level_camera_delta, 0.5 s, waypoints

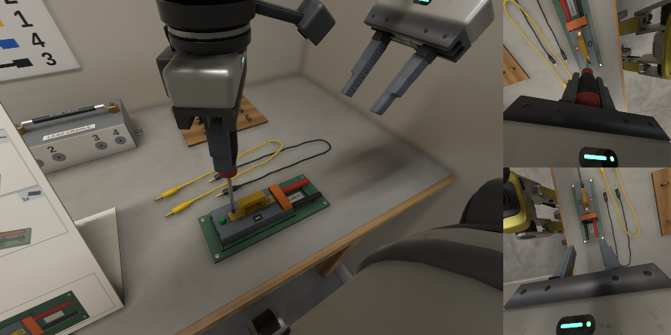R 160 152 279, -42 88 -21, -45 0 89, 44. L -32 179 193, 0 100 0, -7 0 -100, 29. Base. Head -30 47. Camera 374, 0 73 68, 100 0 0

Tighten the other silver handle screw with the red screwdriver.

R500499500 L501507501499563500471 B500500500 E500500
